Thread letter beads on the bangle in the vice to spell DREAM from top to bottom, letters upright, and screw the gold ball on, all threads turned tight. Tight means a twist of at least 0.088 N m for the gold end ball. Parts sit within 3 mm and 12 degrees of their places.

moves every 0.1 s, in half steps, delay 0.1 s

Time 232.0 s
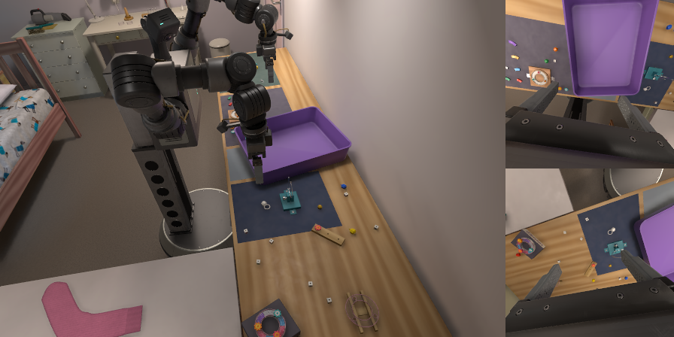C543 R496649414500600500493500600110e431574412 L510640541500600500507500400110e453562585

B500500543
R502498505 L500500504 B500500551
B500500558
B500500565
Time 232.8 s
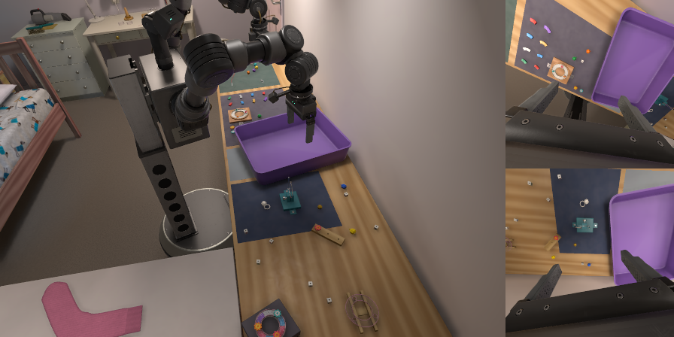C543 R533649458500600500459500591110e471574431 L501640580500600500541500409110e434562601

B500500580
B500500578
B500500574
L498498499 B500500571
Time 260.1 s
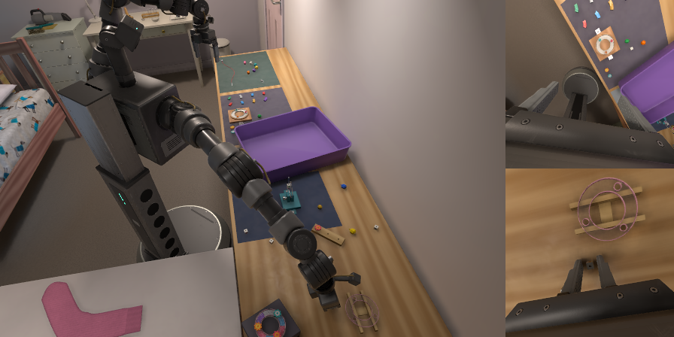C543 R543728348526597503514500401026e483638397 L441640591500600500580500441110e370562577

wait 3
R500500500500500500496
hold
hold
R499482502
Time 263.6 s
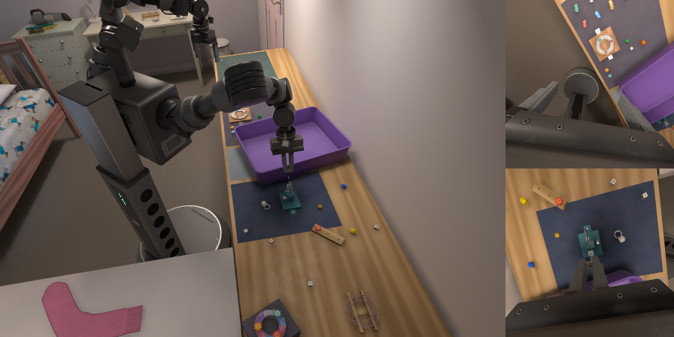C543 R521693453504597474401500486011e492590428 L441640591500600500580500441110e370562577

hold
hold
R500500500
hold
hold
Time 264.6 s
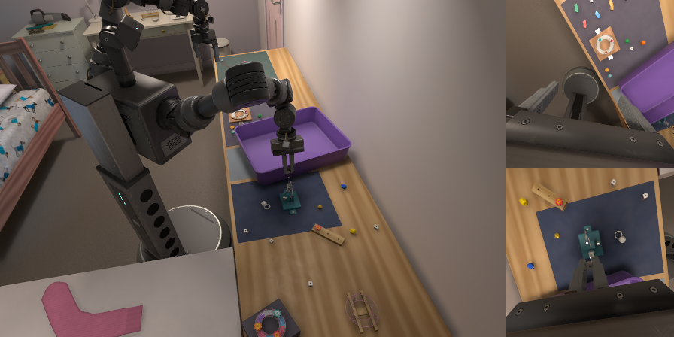C543 R521694452503597474401500486011e493590428 L441640591500600500580500441110e370562577

R501516494
R501516498
R500516500
R500518500
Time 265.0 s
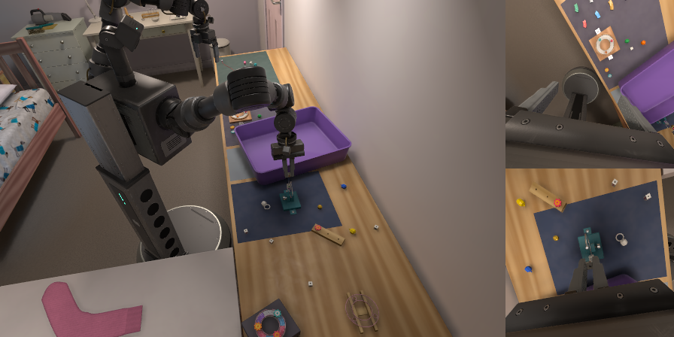C543 R521697450503597474401500486011e494593427 L441640591500600500580500441110e370562577

R500526500
R500534500
R500540500
R500538500
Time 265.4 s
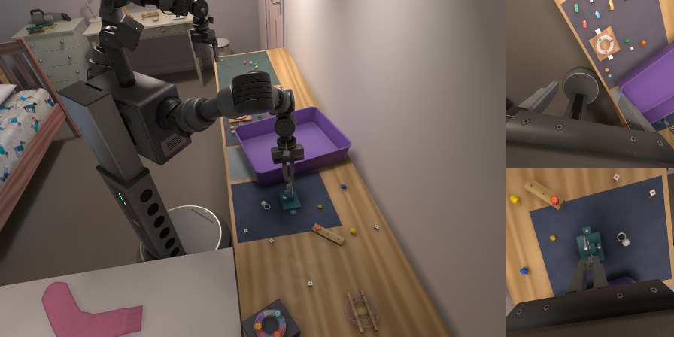C543 R521702450503597474401500486011e497597427 L441640591500600500580500441110e370562577

R500526500
R500514500501500498515
hold
R500500500500500500500
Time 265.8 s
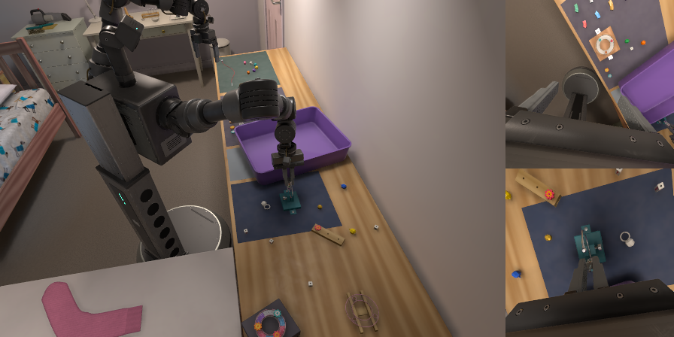C543 R521708450504597474401500486011e500601426 L441640591500600500580500441110e370562577

R500500500
hold
hold
hold
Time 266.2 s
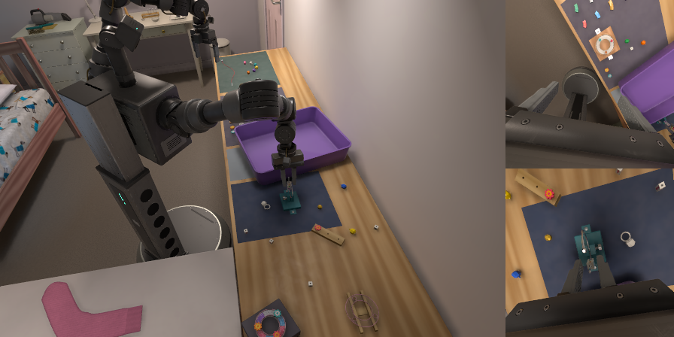C543 R521708450504597474401500486026e500601426 L441640591500600500580500441110e370562577

hold
R500484500
R500466500
R500442500500498500500
R504430495498496499500
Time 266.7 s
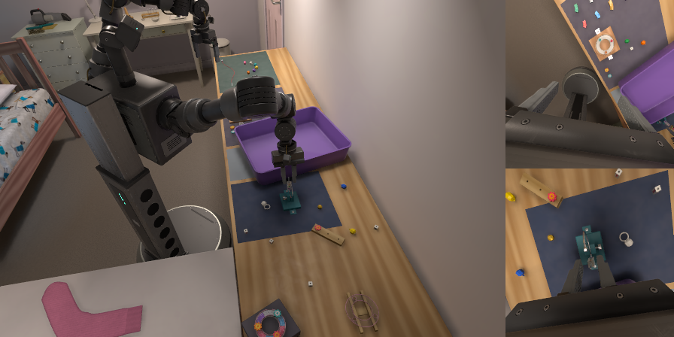C543 R522702450504597474401500486026e496596426 L441640591500600500580500441110e370562577

R529436484498490499500
R558456469497486501500
R587478451496480500500
R605494442495474498500
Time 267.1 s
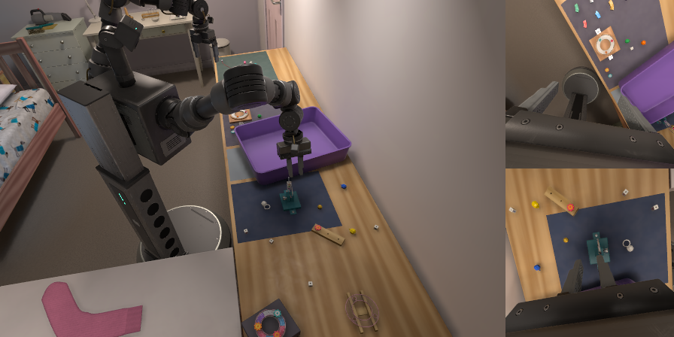C543 R529692446506596473402500478026e492591426 L440640592500600500580500441110e370562577

R611506438493470497500
R611512438493468497500
R609520437491466496500e534530513
R613526439492464494500e534536513
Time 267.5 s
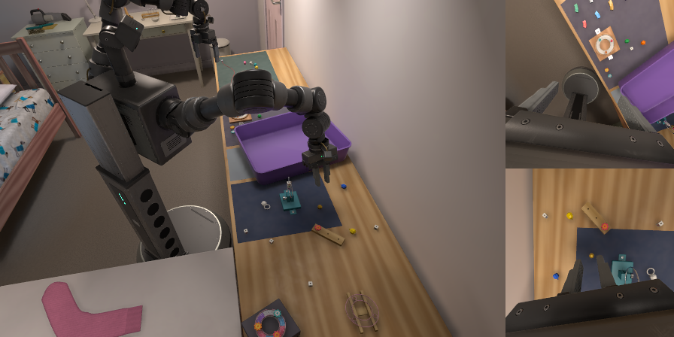C543 R552693433513595471409500458026e496595427 L441640591500600500580500441110e370562577

R613534439493462492500e537544510
R610538440493464492500
R607542443494466493500
R603550445494468493500
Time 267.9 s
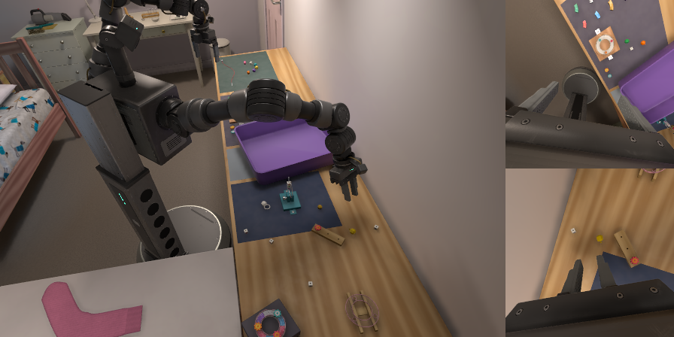C543 R575700421523593471423500437026e504604430 L441640591500600500580500441110e370562577

R597560449494470493500
R586568455496474494500
R560568468495482496500
R535560481497490497500
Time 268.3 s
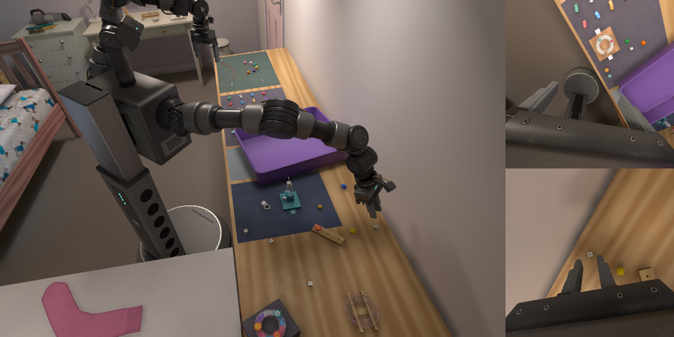C543 R593712411531591474437500423026e513621433 L441640591500600500580500441110e370562577

R515540491499494497500
R503522497
R500510500
hold
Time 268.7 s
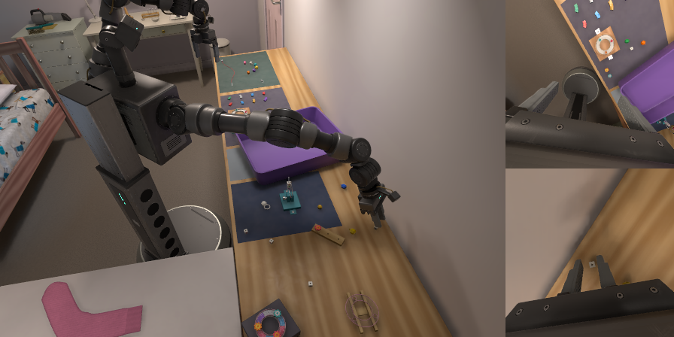C543 R596719409533591474439500420026e516630434 L441640591500600500580500441110e370562577

hold
hold
hold
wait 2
R497510501
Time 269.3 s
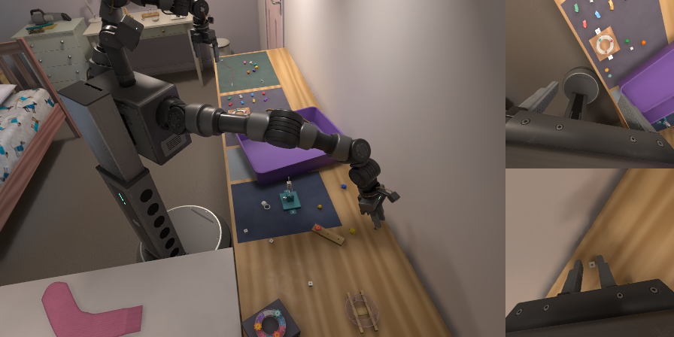C543 R596720409533591474439500421026e516631434 L441640591500600500580500441110e370562577

R497522501
R497530501
R498530499
R498524499
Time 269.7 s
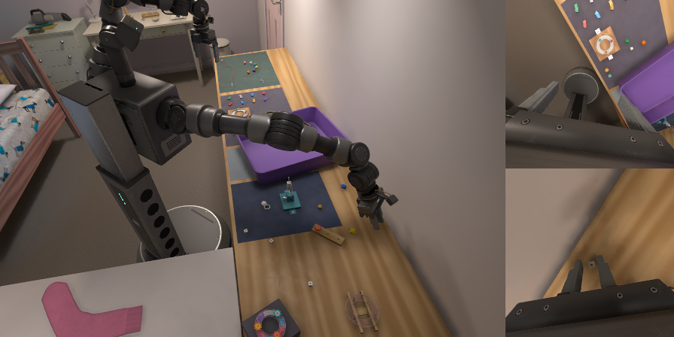C543 R596724409533591474439500420026e516633434 L441640591500600500580500441110e370562577

R500514500
hold
R500500500
hold
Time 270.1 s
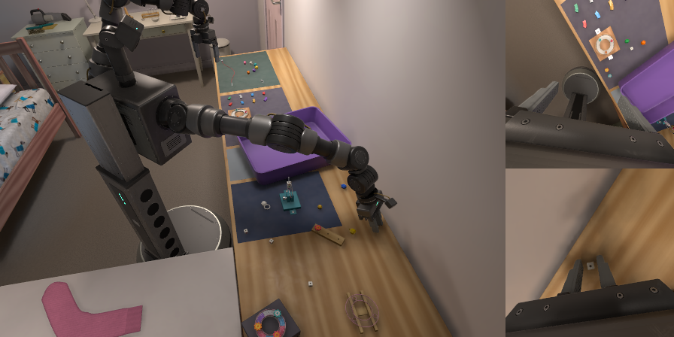C543 R596727409533591474439500420026e517635435 L441640591500600500580500441110e370562577

R500500500501500498482
hold
hold
hold
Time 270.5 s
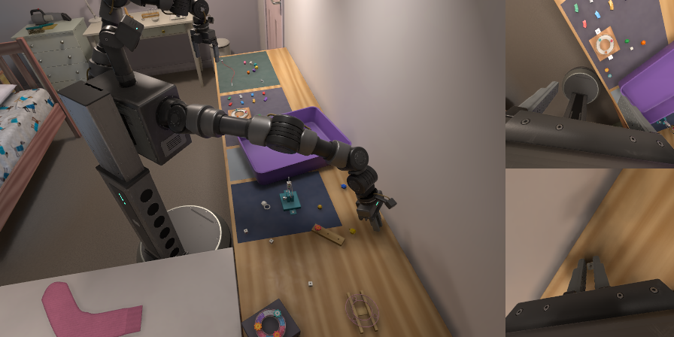C543 R596727409534591475439501421011e516635434 L441640591500600500580500441110e370562577

hold
hold
R497500501500500500497
R497500501500500500497
R500500500500500500497
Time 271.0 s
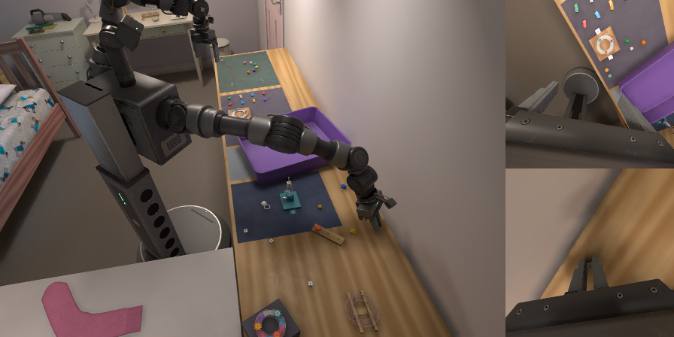C543 R596727409534591475439501420011e516635434 L441640591500600500580500441110e370562577

R500500500499500502497
R500500500500500500504
hold
R500500500500500500500
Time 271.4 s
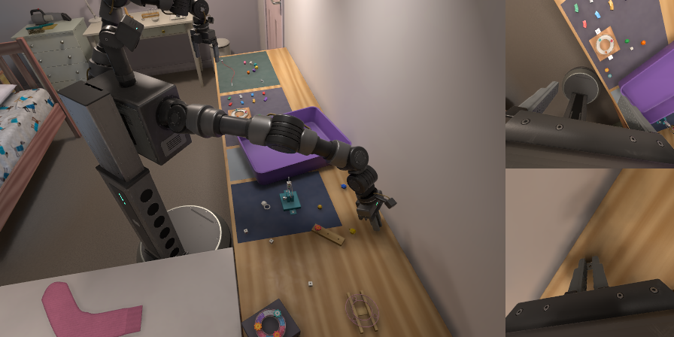C543 R596727409534591475439500421011e517635434 L441640592500600500580500441110e370562577

hold
hold
hold
R498484499500502500500
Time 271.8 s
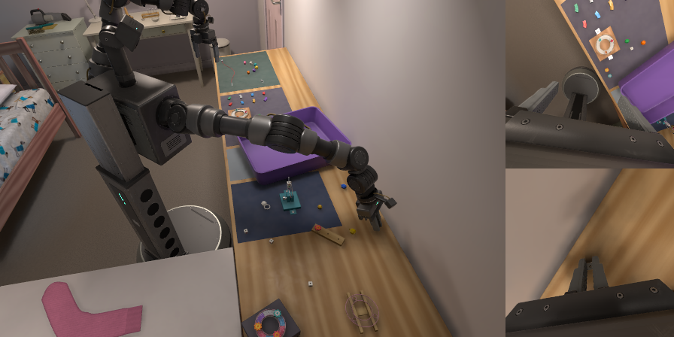C543 R596727409534591474439500421011e517636434 L441640591500600500580500441110e370562577

R495466502500504500500
R484438512500508500500e487436499
R464418521500514500500
R440412532500522500500
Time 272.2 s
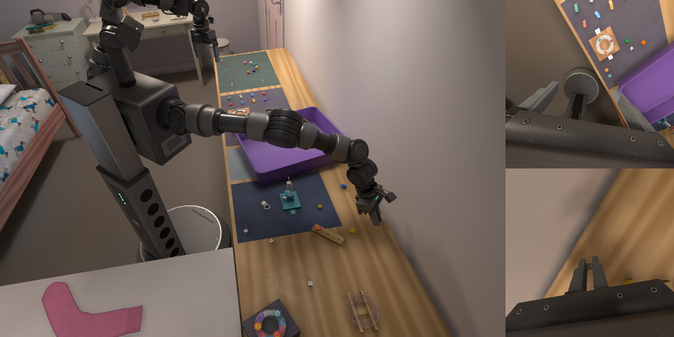C543 R593717412533591473435501424011e514624434 L441640591500600500580500441110e370562577

R418422542499526502500e462396496
R404436549499530502500e462404503
R397446555499534502500
R394456560501536503500
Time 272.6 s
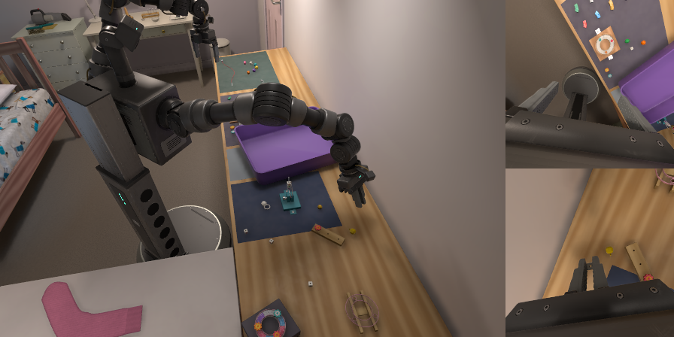C543 R577704420528590467423501436011e508609433 L441640591500600500580500441110e370562577

R392462561501536503500
R391470563499536502500
R390474565499536502500
R389478567501534503500e487462520
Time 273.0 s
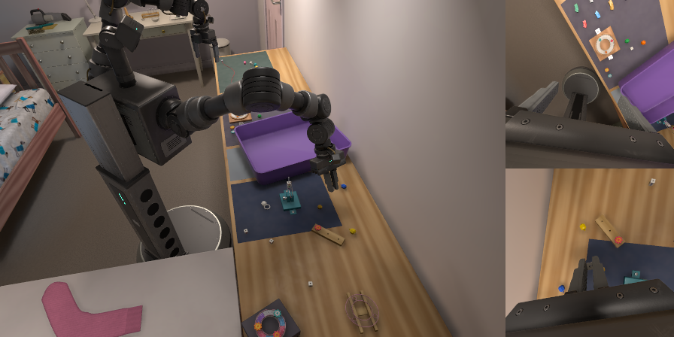C543 R555696432519590461409501458011e501597433 L441640591500600500580500441110e370562576

R390482565501532503500
R393486564501528503500
R396490561499526502500
R413494553499520502500
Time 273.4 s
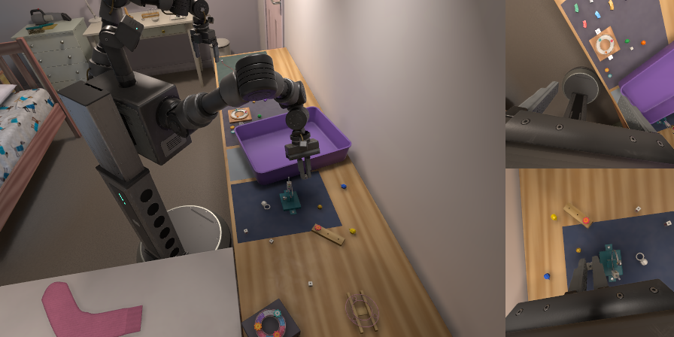C543 R533693445510591459402501478011e499590437 L441640591500600500580500441110e370562577

R434498540499512502500
R457502527501506503500
R476502515
hold
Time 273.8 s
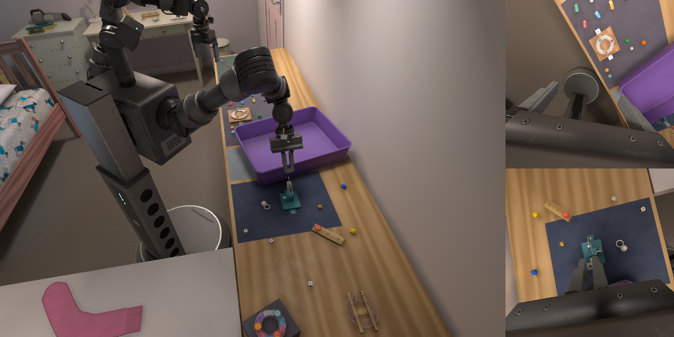C543 R521692452506590458401500486011e499587441 L441640592500600500580500441110e370562577

R497500503
hold
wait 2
R502504496
R504508491
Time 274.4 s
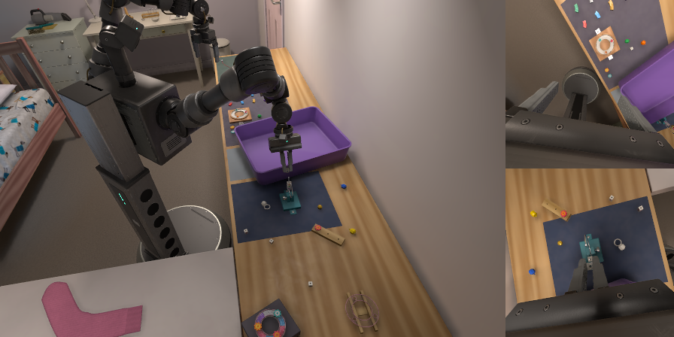C543 R520692452506591458401500486011e499587441 L441640591500600500580500441110e370562577

R505512489
R505514489
R503516493
R501518498
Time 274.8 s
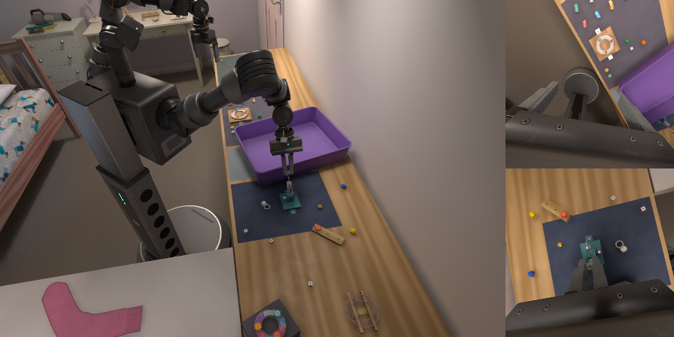C543 R521694450506591458401500486011e500589440 L441640591500600500580500441110e370562577

R500518500
R500518500
R499530502
R499540502
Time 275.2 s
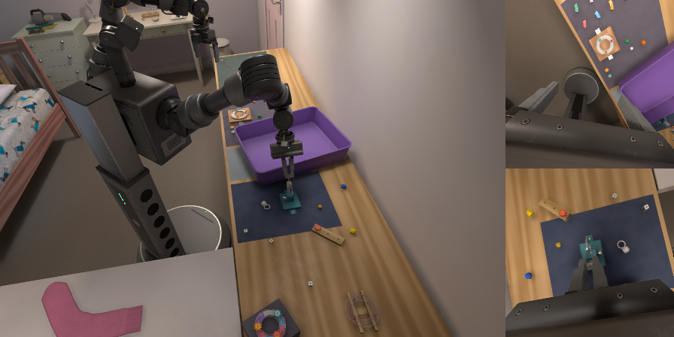C543 R521698450506591458401500486011e502592440 L441640591500600500580500441110e370562577

R499534502
R499518502503500499515
R499506502
R499502502500500500500
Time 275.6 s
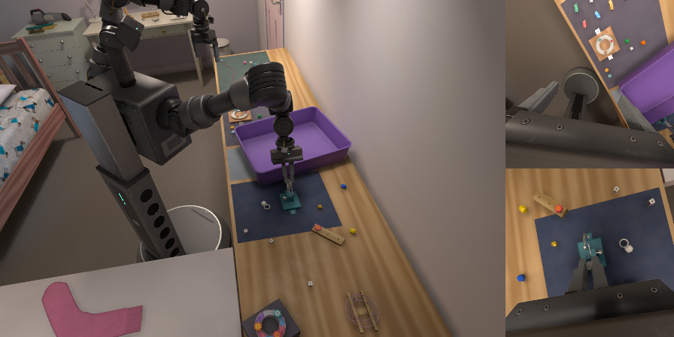C543 R521704450506591458401500486011e505597440 L441640591500600500580500441110e370562577

hold
hold
hold
hold
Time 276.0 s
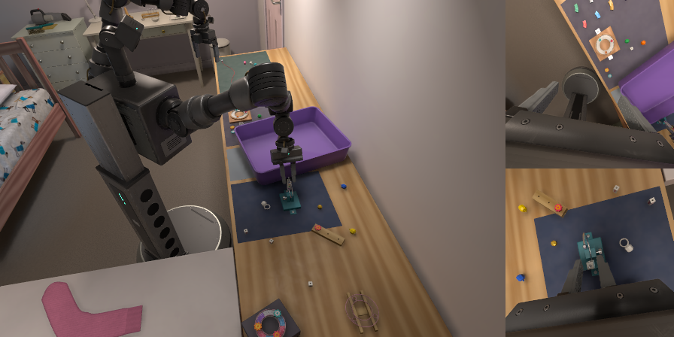C543 R521705450506591458401500486026e506597440 L441640592500600500580500441110e370562577

hold
hold
R500484500
R498466499
